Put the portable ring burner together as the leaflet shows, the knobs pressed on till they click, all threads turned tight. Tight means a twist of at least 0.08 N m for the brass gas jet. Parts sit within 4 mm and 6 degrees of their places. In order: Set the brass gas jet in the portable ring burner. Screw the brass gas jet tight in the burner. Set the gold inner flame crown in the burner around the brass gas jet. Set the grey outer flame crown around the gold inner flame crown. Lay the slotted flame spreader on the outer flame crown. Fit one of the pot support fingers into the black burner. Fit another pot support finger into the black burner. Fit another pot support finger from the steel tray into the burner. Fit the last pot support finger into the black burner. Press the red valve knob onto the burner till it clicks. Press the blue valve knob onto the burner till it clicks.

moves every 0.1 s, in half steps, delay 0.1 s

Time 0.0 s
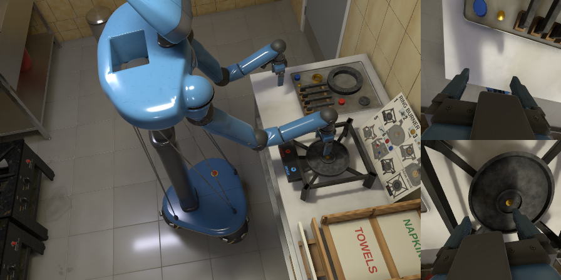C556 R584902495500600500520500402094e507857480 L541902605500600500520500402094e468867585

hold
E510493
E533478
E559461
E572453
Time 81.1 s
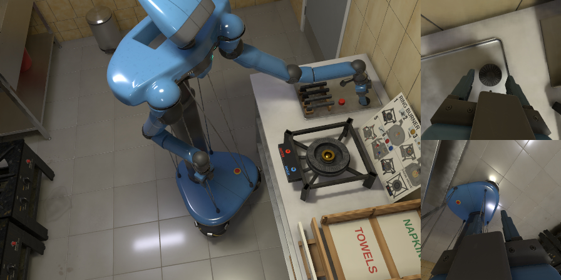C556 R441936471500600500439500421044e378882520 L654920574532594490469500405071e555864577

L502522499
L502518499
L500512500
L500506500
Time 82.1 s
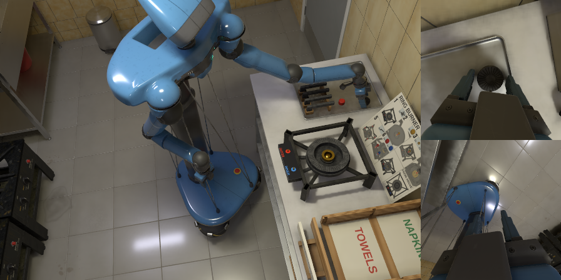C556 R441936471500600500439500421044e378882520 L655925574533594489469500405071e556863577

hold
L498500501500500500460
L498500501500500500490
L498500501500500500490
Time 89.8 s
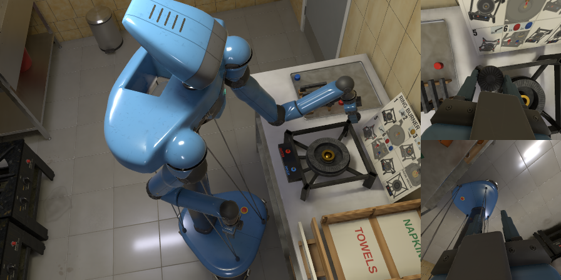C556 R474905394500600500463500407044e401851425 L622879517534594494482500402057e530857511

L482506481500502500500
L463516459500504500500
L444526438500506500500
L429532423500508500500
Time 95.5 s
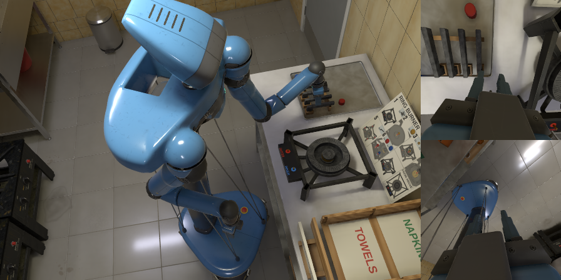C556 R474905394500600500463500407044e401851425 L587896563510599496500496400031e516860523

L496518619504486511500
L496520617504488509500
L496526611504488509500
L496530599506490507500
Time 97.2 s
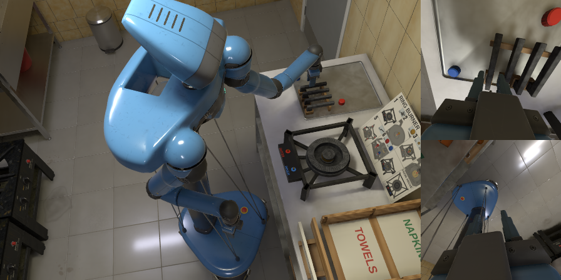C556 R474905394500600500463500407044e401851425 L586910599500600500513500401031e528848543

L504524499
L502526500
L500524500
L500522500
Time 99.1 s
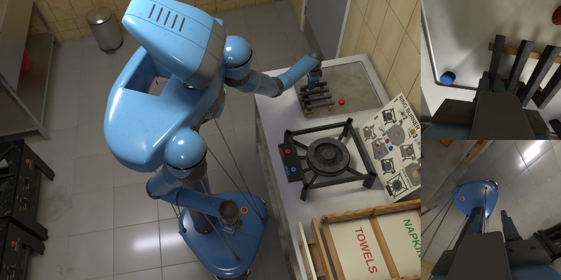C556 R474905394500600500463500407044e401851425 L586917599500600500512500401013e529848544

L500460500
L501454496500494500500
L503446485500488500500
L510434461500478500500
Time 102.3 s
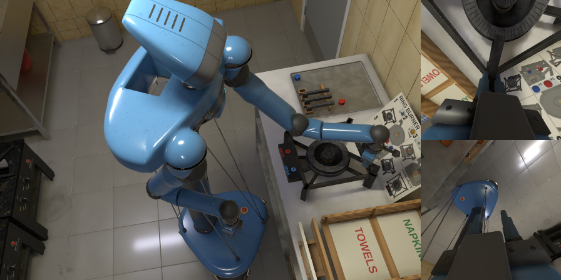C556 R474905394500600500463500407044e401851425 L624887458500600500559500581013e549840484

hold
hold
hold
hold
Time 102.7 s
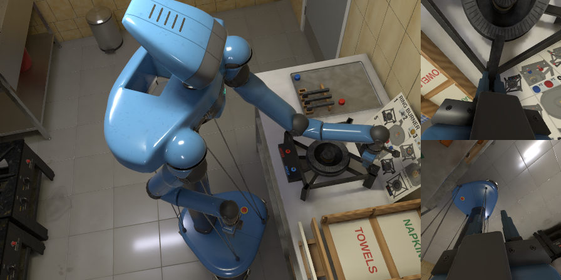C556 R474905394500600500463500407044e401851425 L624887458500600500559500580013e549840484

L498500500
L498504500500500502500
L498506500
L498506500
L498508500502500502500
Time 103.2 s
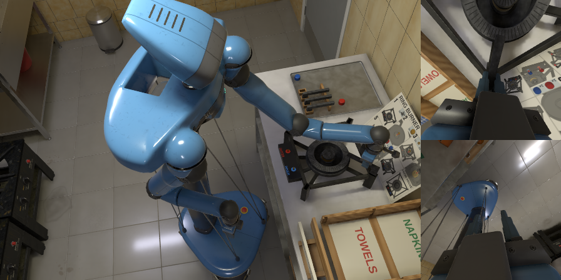C556 R474905394500600500463500407044e401851425 L624889458499600500559500580013e549840484

L498508500
L500506500
L498508500
L498508500
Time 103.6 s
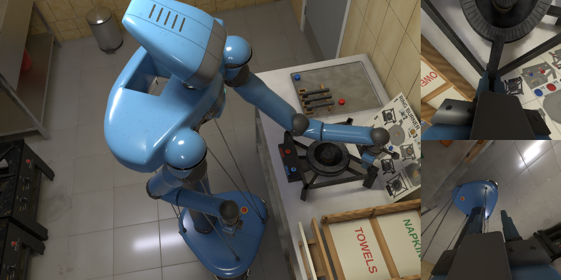C556 R474905394500600500463500407044e401851425 L624891458498600501559500580013e549840484

L498510500
L500510500
L500508500
L500506500
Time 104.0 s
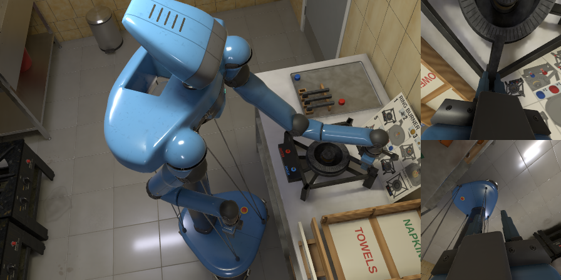C556 R474905394500600500463500407044e401851425 L624894458498600501559500580013e549840484

L498508500
L498508500
L498508500
L500508500
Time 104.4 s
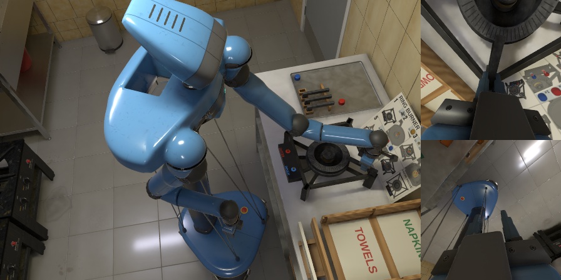C556 R474905394500600500463500407044e401851425 L624896458499600501559500580013e549840484

L500508500
L500508500
L498508500
L498506500
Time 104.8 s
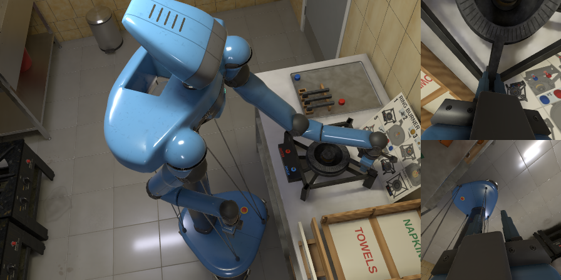C556 R474905394500600500463500407044e401851425 L624898458498600501559500580013e549840484

hold
hold
hold
L502500500500500500500
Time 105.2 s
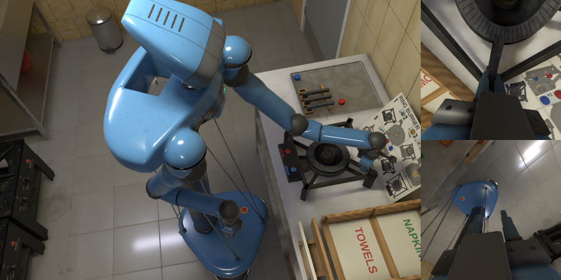C556 R474905394500600500463500407044e401851425 L624898458499600501559500581013e549840484

hold
hold
L500498500
L500498500500500500500
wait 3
L500498500500500500515
L500500500
hold
hold
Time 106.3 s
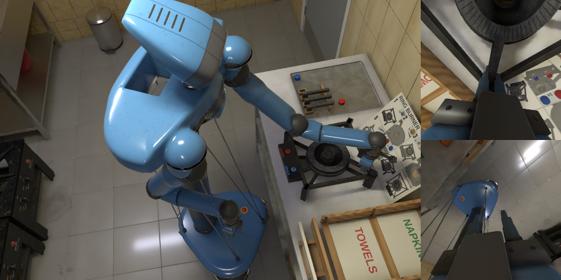C556 R474905394500600500463500407044e401851425 L624898458500600500559500580013e548841484

hold
hold
hold
L498488500500500502500
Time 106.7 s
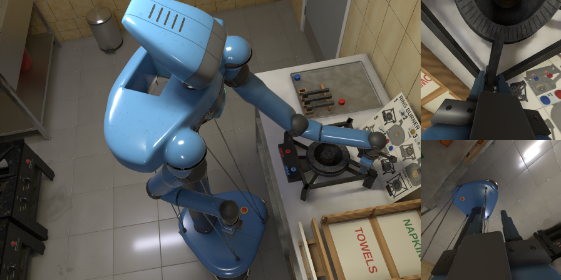C556 R474905394500600500463500407044e401851425 L624898458500600500559500580028e548841484

L498472500
L495458507500508500500
L491452518500522498503
L484460540501546496500
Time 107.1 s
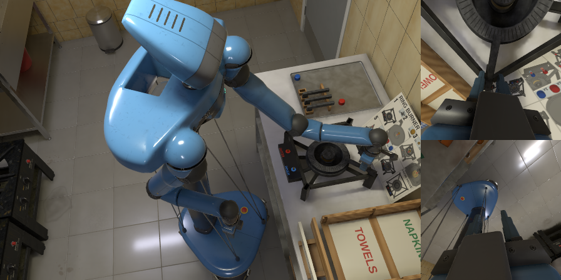C556 R474905394500600500463500407044e401851425 L623890459500600500565500576028e548842485

L473476565501570496500
L467490578501586494500
L468498580501592494500
L469504576503588495500
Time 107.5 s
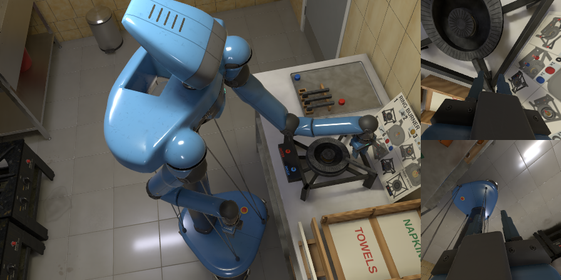C556 R474905394500600500463500407044e401851425 L617887475505600499597495525031e539850493

L472506571505578495500
L475506558505560495500
L482504542504540497500
L489502527502522500500
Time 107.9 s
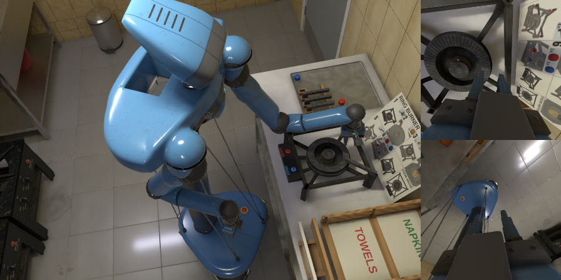C556 R474905394500600500463500407044e401851425 L611888488508600499597492479031e532855499

L496502511
hold
hold
hold
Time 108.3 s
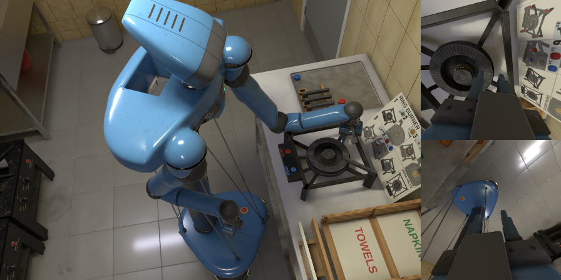C556 R474905394500600500463500407044e401851425 L611888490508600499597492476031e531856500

B499502500
B496506500
L498498502500502500500 B493512500
B489519500
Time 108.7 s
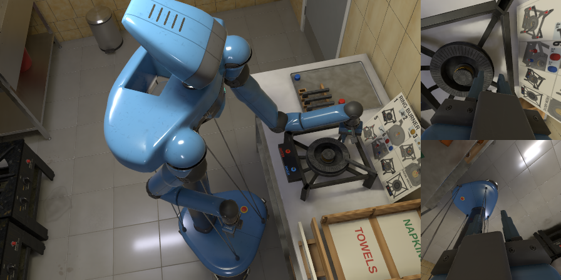C556 R474905396500600500463500407044e400851428 L611888492508600499597492475031e531856503

L499500506 B486525500
B483530500
B481533500
B479536500
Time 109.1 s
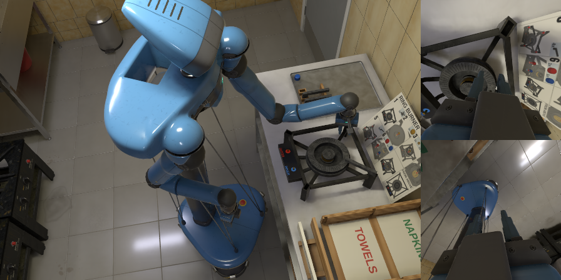C556 R472905412500600500463500407044e398851443 L609888507508600499596492475031e529856517

B477538500
B476540500
B476541500
B477540500
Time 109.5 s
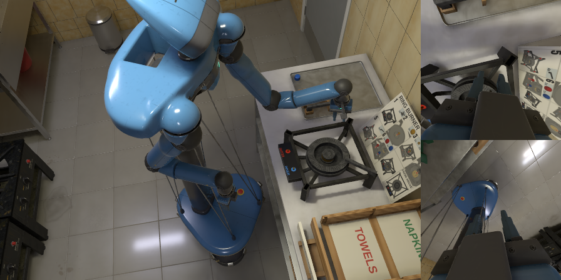C556 R469905432500600500463500407044e395851463 L605888527508600499596492475031e526856537

B478538500
B479536500
B481533500
B484528500
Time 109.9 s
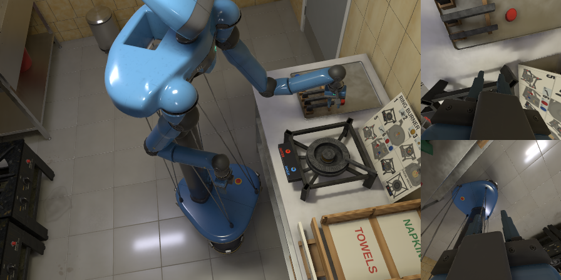C556 R466905451500600500463500407044e393851481 L603888546508600499596492475031e523856556

B487523500
B489518500
B493513499
B497506500
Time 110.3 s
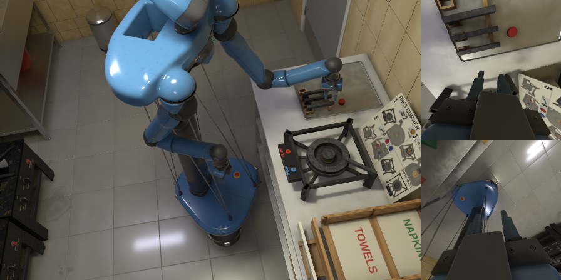C556 R465905460500600500463500407044e391851491 L602888555508600499596492475031e522856565

hold
hold
hold
hold
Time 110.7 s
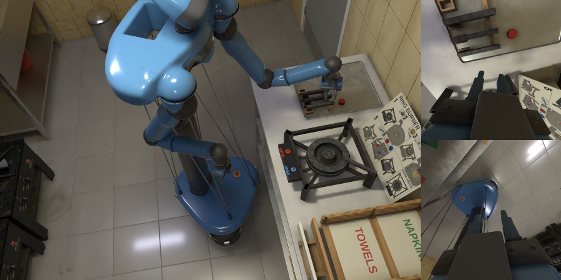C556 R465905460500600500463500407044e391851491 L602888555508600499596492475031e522856565

hold
L497502507500502500500
L492510522500516502500
L484520540502534502500
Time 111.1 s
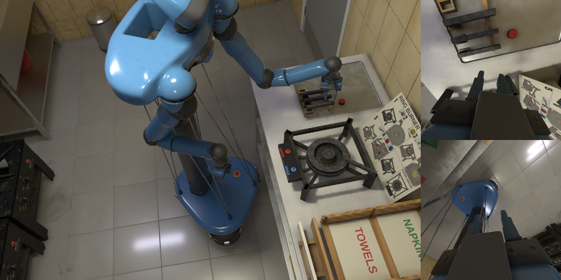C556 R465905460500600500463500407044e391851491 L601889557508600499595492470031e521856566

L473530559505558503500
L467536570505576505500
L467538576505586505500
L469538576505588505500
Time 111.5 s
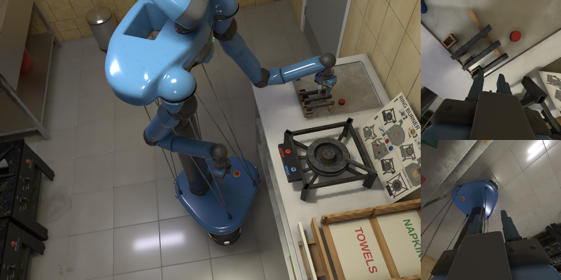C556 R465905460500600500463500407044e391851491 L595897572504600499567497426031e515859572

L470540572503584505500
L471540565503576505500
L476538552503554504500
L485532536500532502500
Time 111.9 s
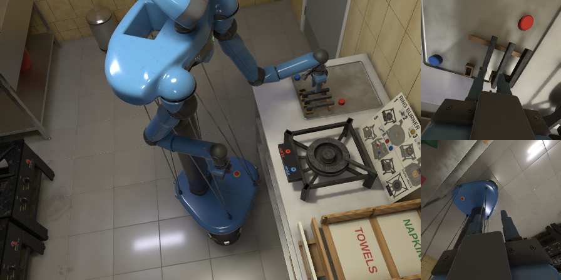C556 R465905460500600500463500407044e391851491 L589905585500600500522500403031e511861575

L493524516500516502500
L499516504
L500508500
L500504500
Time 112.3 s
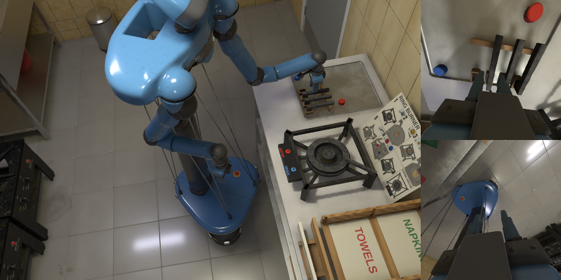C556 R465905460500600500463500407044e391851491 L588910588499600500512500401031e510861576

hold
hold
hold
L499512496500500498500
L499526494500498498500
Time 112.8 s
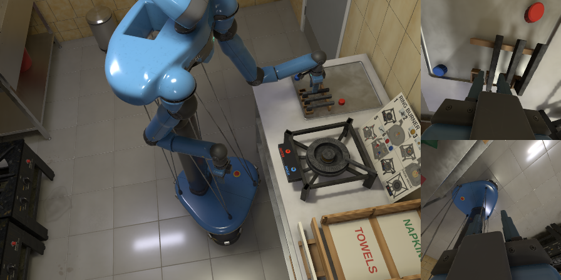C556 R465905460500600500463500407044e391851491 L588910588500600500512500401031e509861576

L499532496
L502530498
L500526500
L500518500
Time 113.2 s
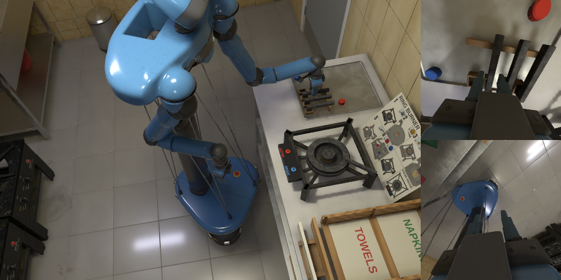C556 R465905460500600500463500407044e391851491 L588917587500600500513500401031e509862576

L500510500
hold
hold
L500498500500500500469
hold
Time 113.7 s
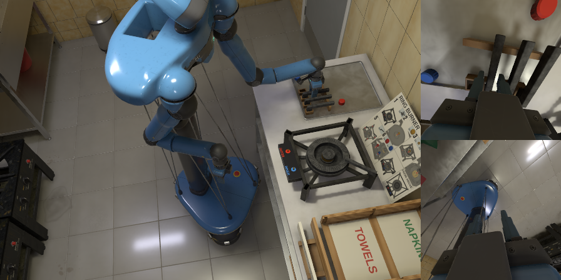C556 R465905460500600500463500407044e391851491 L588919587500600500513500401031e509862576

hold
hold
hold
hold
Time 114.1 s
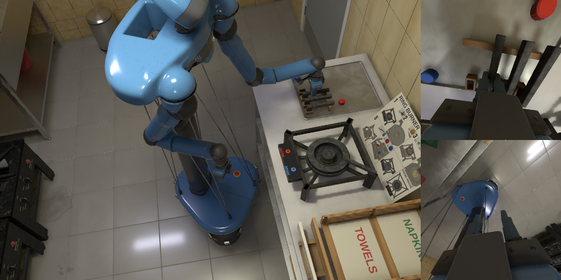C556 R465905460500600500463500407044e391851491 L588919587500600500513500401013e509862576

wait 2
L500486500
L500470500
L500462500
L500458500500502500500
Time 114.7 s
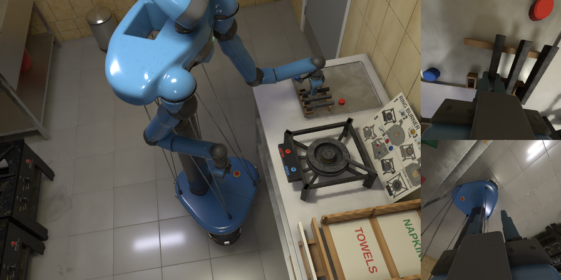C556 R465905460500600500463500407044e391851491 L588915587500600500513500401013e509862576

L502452491500512500500
L508444478500526500500
L521434451502552498500
L531428424503576493500
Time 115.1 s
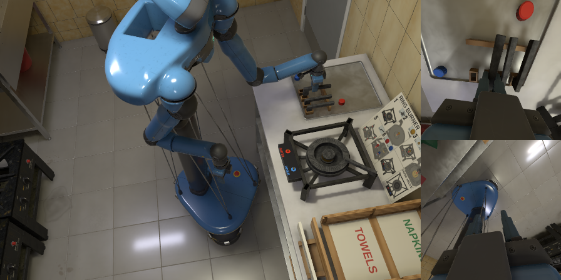C556 R465905460500600500463500407044e391851491 L589904584501600500498500400013e512861574

L537432411504590489500
L538440408503596487500
L539448410505598487500
L537454411506598489500
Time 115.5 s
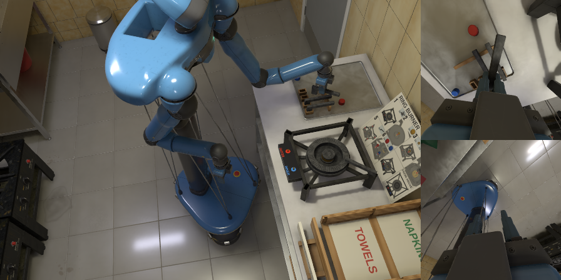C556 R465905460500600500463500407044e391851491 L597890564509600500435506425013e517858568

L536464409507598494500
L536472407508598500500
L537480401509598506500
L536486397508596511500
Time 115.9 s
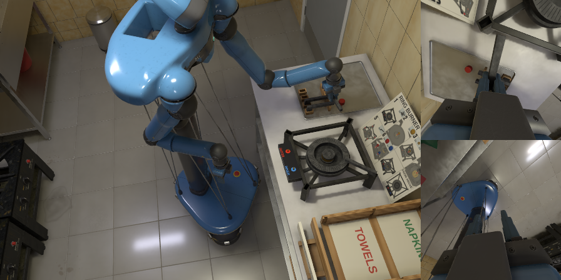C556 R465905460500600500463500407044e391851491 L605883544510599498401510490013e528852560

L536494397507588513500
L535502401506578511500
L527510423504556507500
L518514449500534502500
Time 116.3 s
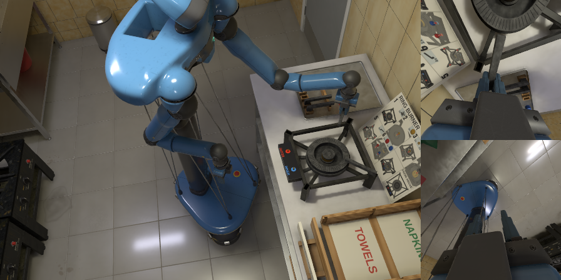C556 R465905460500600500463500407044e391851491 L613883522500600500414500551013e540839548

L509516476
L503514495
L498510502500500500500
L498506502
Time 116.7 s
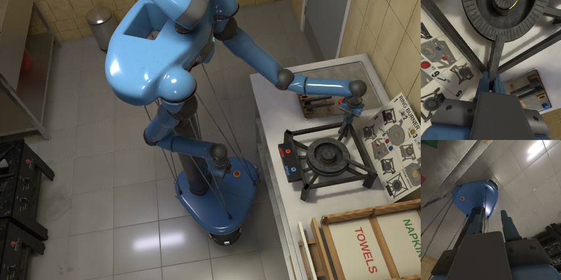C556 R465905460500600500463500407044e391851491 L615886517500600500420500559013e541837546

hold
hold
hold
hold
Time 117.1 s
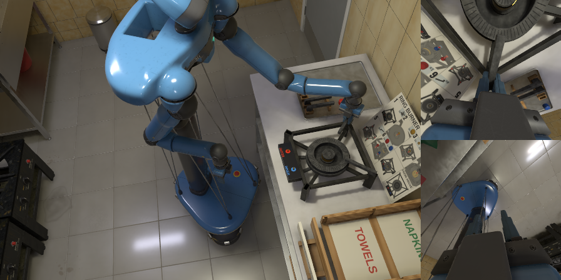C556 R465905460500600500463500407044e391851491 L615888517500600500420499560013e541837546

hold
L498500500
L500504500
L500506500
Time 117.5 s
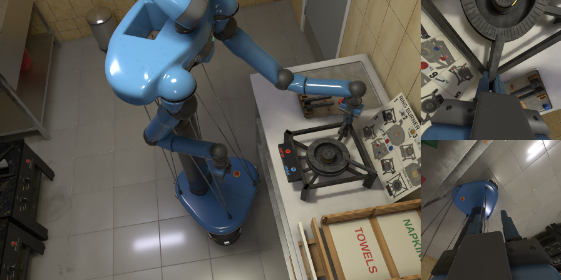C556 R465905460500600500463500407044e391851491 L615888517500600500420499560013e541838546

L500504500
L500506500500498498500
L498508500
L498508500500500500500
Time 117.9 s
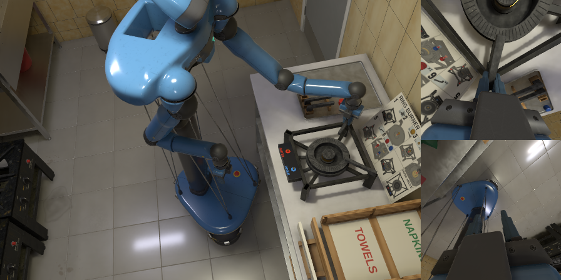C556 R465905460500600500463500407044e391851491 L615890517500600500419500559013e540838547

L500508500
L500508500
L500508500
L500508500
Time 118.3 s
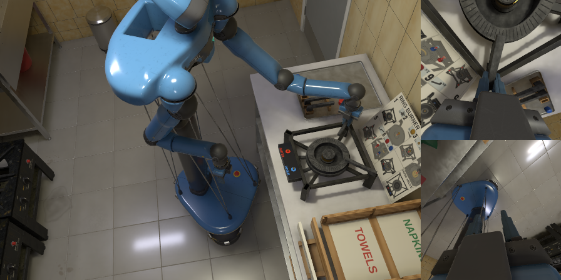C556 R465905460500600500463500407044e391851491 L615893517500600500419500559013e540838547

L500508500
L498508500
L498508500
L500508500
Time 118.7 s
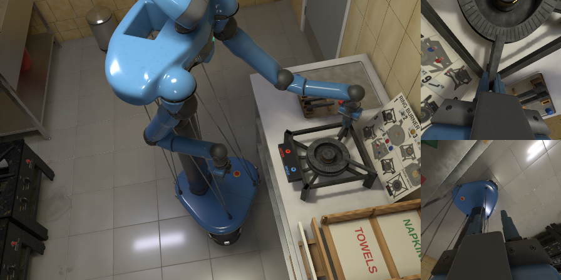C556 R465905460500600500463500407044e391851491 L615895517500600500419500559013e540838547

L500508500
L500508500
L500508500
L500508500
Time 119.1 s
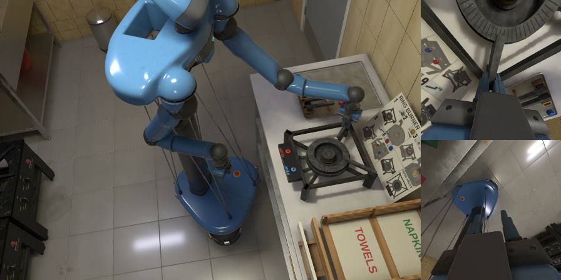C556 R465905460500600500463500407044e391851491 L615897517500600500419500559013e540838547

L498508500
L498506500
hold
hold
